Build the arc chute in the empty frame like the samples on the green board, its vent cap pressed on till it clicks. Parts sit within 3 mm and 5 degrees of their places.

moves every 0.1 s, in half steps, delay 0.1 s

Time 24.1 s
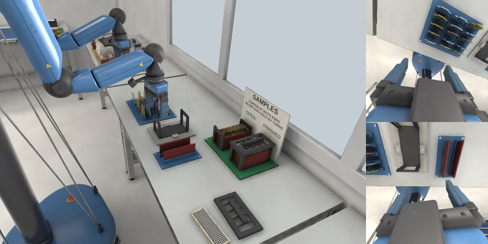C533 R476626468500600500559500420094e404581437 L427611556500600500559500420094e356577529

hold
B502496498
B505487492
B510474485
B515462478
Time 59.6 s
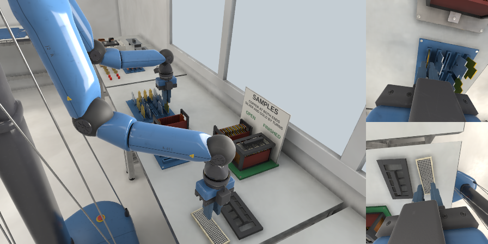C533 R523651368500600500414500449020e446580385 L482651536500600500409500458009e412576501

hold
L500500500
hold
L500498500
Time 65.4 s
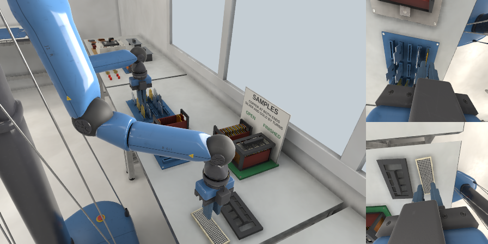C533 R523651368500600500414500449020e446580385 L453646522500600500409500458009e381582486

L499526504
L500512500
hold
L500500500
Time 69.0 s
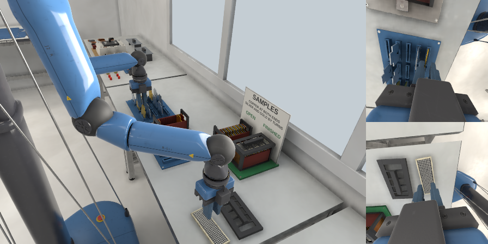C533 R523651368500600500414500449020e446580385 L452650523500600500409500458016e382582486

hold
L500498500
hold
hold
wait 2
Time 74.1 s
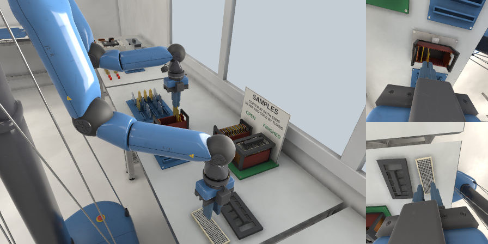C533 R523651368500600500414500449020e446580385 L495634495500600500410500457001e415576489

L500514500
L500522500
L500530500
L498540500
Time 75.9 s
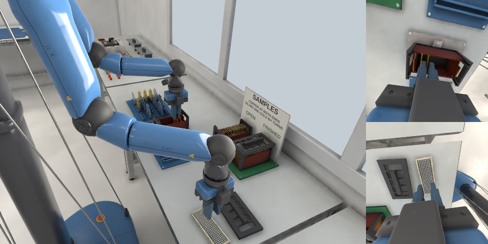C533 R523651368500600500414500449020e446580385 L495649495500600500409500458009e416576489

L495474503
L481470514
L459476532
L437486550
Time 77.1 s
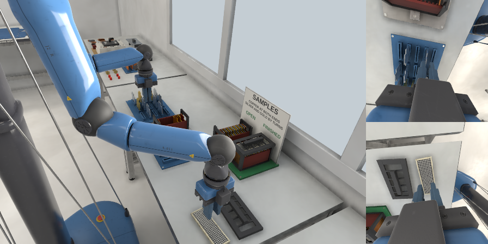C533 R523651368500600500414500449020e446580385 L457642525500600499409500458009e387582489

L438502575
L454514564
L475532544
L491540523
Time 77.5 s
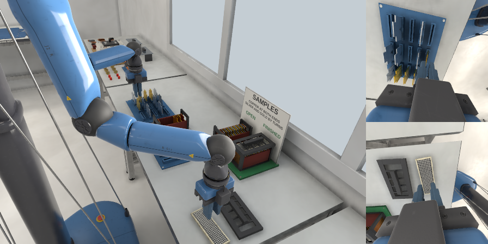C533 R523651368500600500414500449020e446580385 L445646540500600499409500458009e384582488

L498534508
L500520502
hold
L500500500
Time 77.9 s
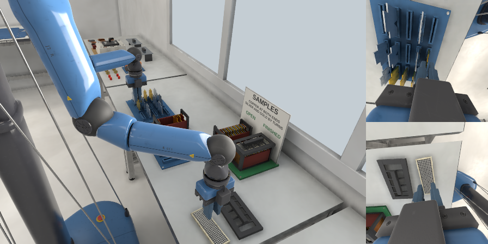C533 R524651368500600500414500449020e446580385 L444651541500600500409500458009e385582488

hold
hold
L500500500500500500491
hold
hold
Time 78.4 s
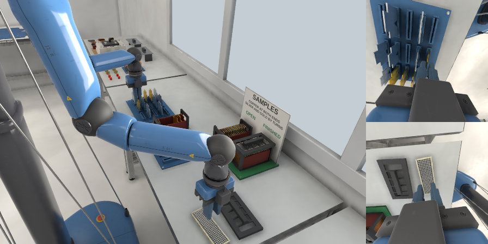C533 R523651368500600500414500449020e446580385 L444651541500600500409500458007e385582488

hold
L500490500
L500472500
L502446500
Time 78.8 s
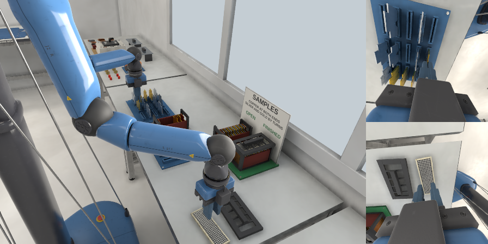C533 R523651368500600500414500449020e446580385 L444648541500600500409500458001e385582488

L505418497
L518410483
L540424463
L562450445
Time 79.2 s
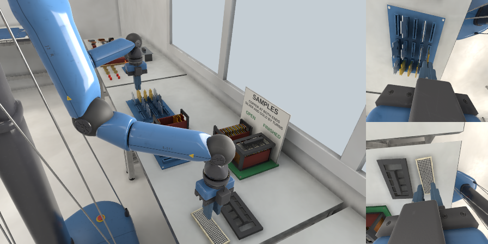C533 R523651368500600500414500449020e446580385 L447632538500600500409500458001e385582488

L575478434
L582494429
L584500430
L582500427
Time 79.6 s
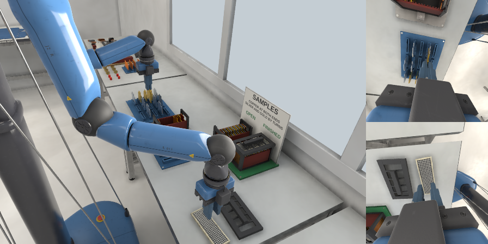C533 R524651368500600500414500449020e446580385 L466628522499600500409500458001e393581491

L580500427
L579500426
L577500422
L567504422
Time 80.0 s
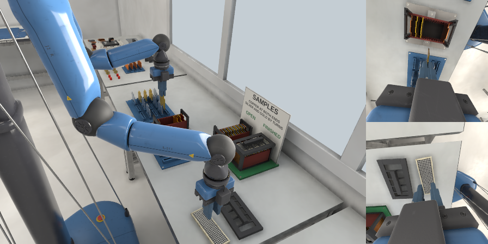C533 R523651368500600500414500449020e446580385 L481628508499600500409500458001e402580491

L552508427
L532516445
L514526470
L504524491
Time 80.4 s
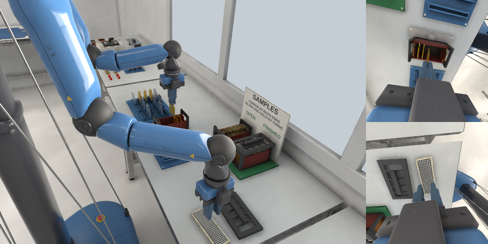C533 R524651368500600500414500449020e446580385 L491631494500600500409500458001e411578489

L500512500
hold
hold
hold
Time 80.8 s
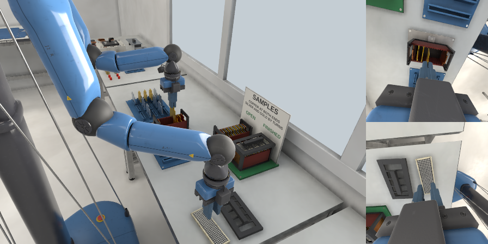C533 R523651368500600500414500449020e446580385 L491633494500600500409500458001e411578489

L500504500
L500508500
L498510500
L498514500
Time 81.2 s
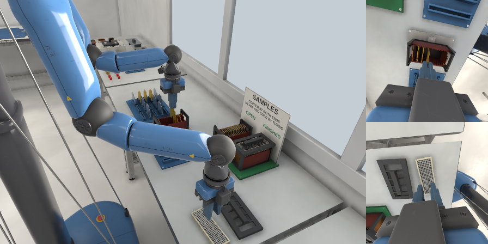C533 R523651368500600500414500449020e446580385 L491634494500600500409500458001e411578489

L500522500
L500530500500502498500
L500540500
L498546500
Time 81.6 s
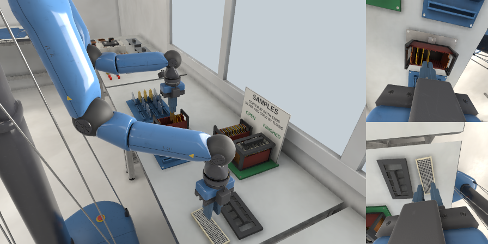C533 R523651368500600500414500449020e446580385 L491640494500600500409500459001e411578489

L500540500
L500530500
L500514500
hold
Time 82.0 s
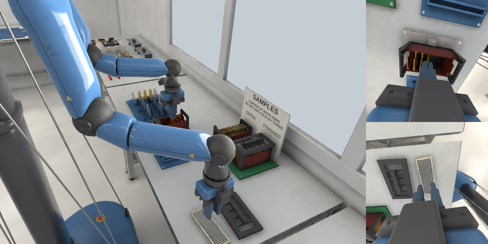C533 R523651368500600500414500449020e446580385 L491648494501600500409500459001e412577489

hold
L498500500500500500510
L498500500500500500508
hold
hold
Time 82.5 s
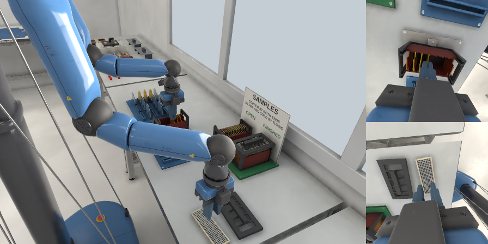C533 R523651368500600500414500449020e446580385 L491649494501600500409501459001e412577489

hold
hold
L500490502
L499474504
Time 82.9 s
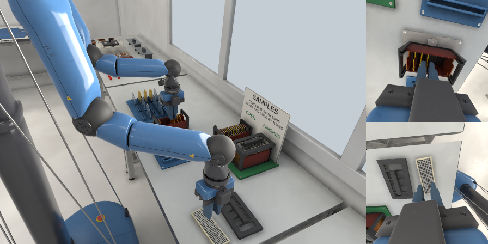C533 R523651368500600500414500449020e446580385 L491648494501600500409501459009e412577489

L490470520
L477476550
L466486575
L459494592
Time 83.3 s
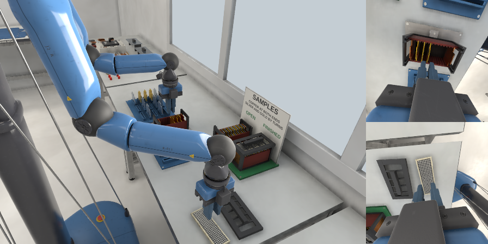C533 R524651368500600500414500449020e446580385 L488643501501600500409501459009e409578490

L457498597
L457500597
L457500599
L457500597
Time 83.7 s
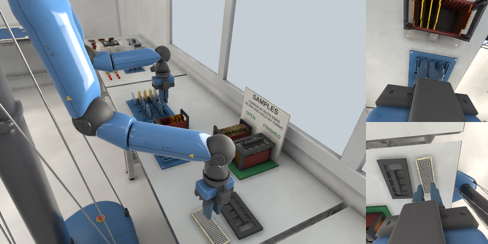C533 R523651368500600500414500449020e446580385 L479642522501600499409501459009e404579494

L455500597
L457500597
L457500599
L457498599
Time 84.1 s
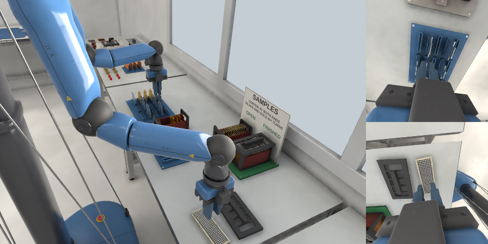C533 R523651368500600500414500449020e446580385 L469642544501600499409501459009e402579499

L458500595
L461500592
L466510575
L478530548
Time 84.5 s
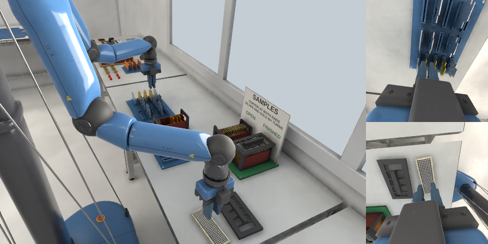C533 R523651368500600500414500449020e446580385 L460643565501600499409501459009e404577507

L487540524
L496532509
L500520500
hold
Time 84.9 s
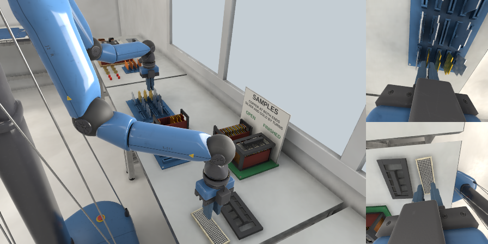C533 R523651368500600500414500449020e446580385 L458650569501600500409500459009e405576511

hold
hold
hold
L500500500500498500491
hold
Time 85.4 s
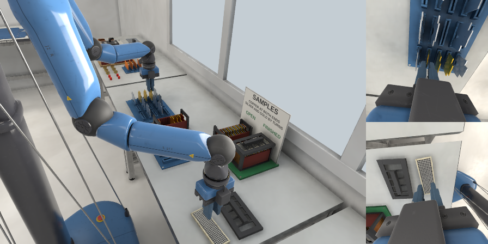C533 R523651368500600500414500449020e446580385 L458651569501600500409501459009e405576511

hold
hold
hold
hold
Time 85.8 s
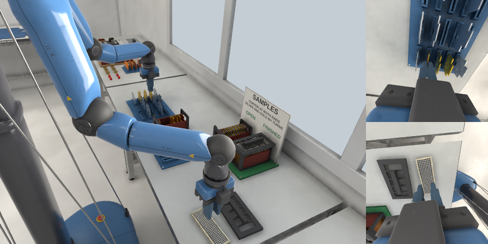C533 R523651368500600500414500449020e446580385 L458651569501600500409500458002e405576511

L500490500
L500476500
L502452500
L502424498500500500500
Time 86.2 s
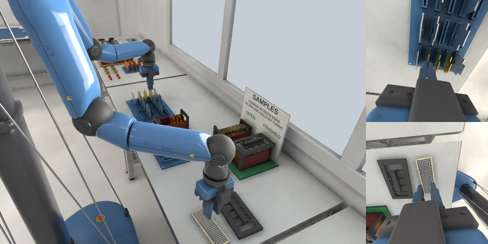C533 R523651368500600500414500449020e446580385 L458647569500600500409500458001e405576511

L506414483
L513420458
L522442433
L532472415
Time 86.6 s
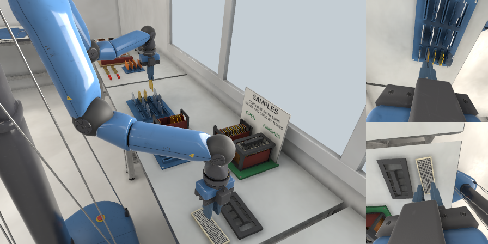C533 R523651368500600500414500449020e446580385 L460630563501600501409501458001e403577508

L536492405
L534500403
L534500405
L534500405
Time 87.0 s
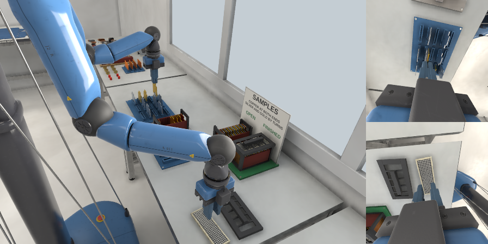C533 R524651368500600500414500449020e446580385 L468628543500600500409500458001e402579500

L536500405
L536500403
L536500403
L536500405
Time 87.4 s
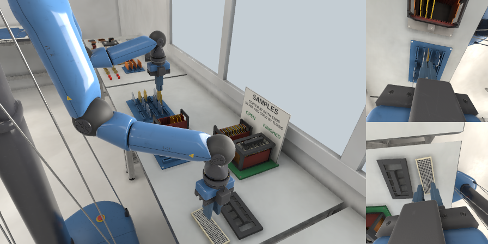C533 R523651368500600500414500449020e446580385 L475628522500600500409500458001e401580494

L536500405
L538498406
L536502414
L531510427
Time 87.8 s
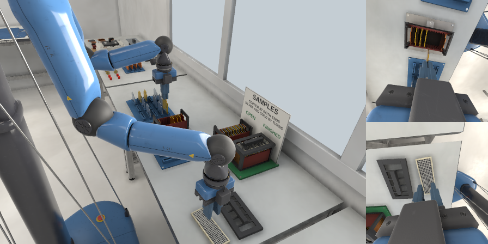C533 R523651368500600500414500449020e446580385 L483628501500600500409500458001e404580490

L523516450
L511524476
L503524495
hold
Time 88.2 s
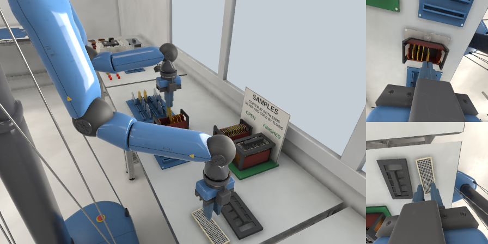C533 R524651368500600500414500449020e446580385 L487632492500600500409500458001e408579488

hold
hold
hold
L500504498
L501508496
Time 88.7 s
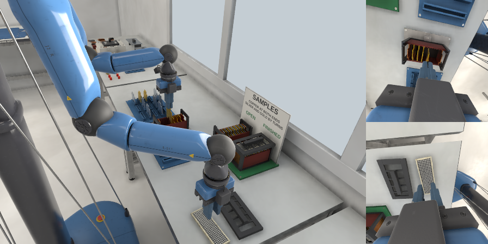C533 R523651368500600500414500449020e446580385 L487633492500600500409500458001e407579488

L500510498
L498514500
L498522500
L500530500
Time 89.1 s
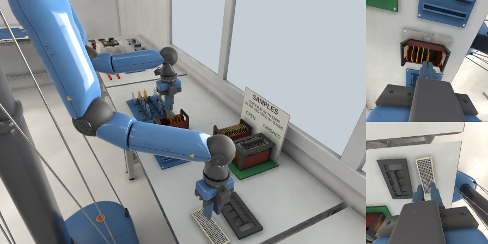C533 R523651368500600500414500449020e446580385 L487636492500600500409500458001e407579488

L500540500
L500546500
L500540500
L500528500
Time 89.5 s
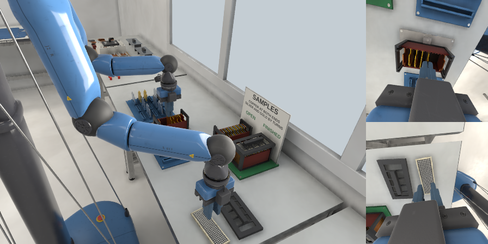C533 R523651368500600500414500449020e446580385 L487644492500600500409500458001e408579488

L500514500
hold
hold
L498508498
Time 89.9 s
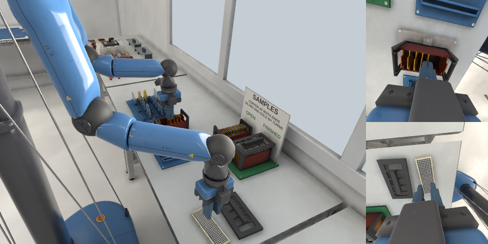C533 R523651368500600500414500449020e446580385 L488647492501600500409501458001e408578488

L498506498
L498498498
L498486500
L500472500
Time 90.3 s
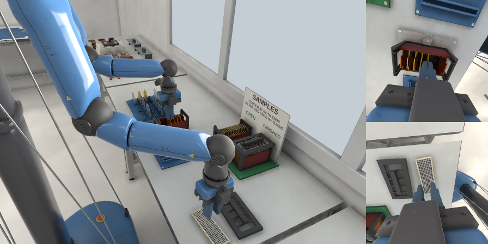C533 R523651368500600500414500449020e446580385 L487647492500600500409500458001e408579488

L500466500
L498466500
L498468500
L500468500
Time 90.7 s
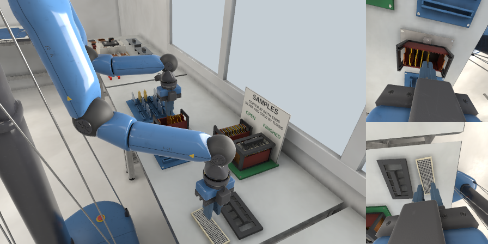C533 R523651368500600500414500449020e446580385 L487641491500600500409500458001e407579488

L500468500
L500470500
L500476500
L500484500
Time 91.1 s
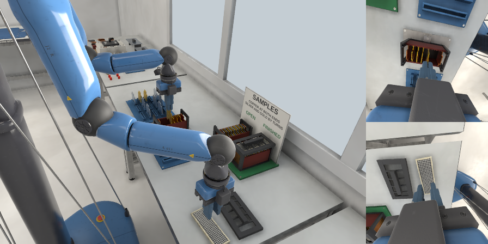C533 R523651368500600500414500449020e446580385 L487634492500600500409500458001e407579488

hold
hold
hold
L500502500
L500504498
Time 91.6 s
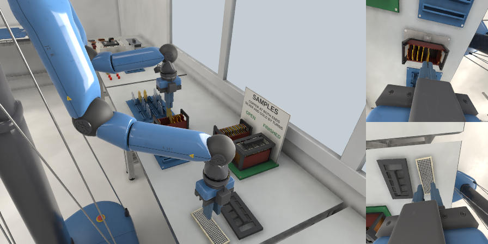C533 R523651368500600500414500449020e446580385 L487632492500600500409500458001e408579488

L500506498
L500508500
L500510500
L500510500
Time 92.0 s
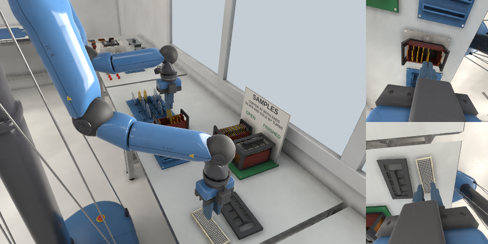C533 R523651368500600500414500449020e446580385 L488634491500600500409500458001e408579488

L500510500
L500510500
L500510500
L498510500
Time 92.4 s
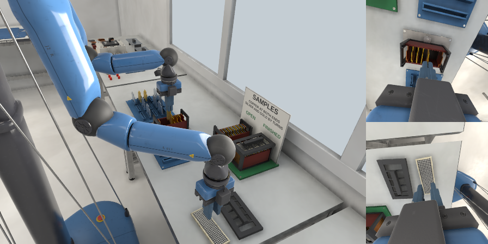C533 R523651368500600500414500449020e446580385 L488637491500600500409500458001e408579488

L498510500
L500510500
L500510500
hold
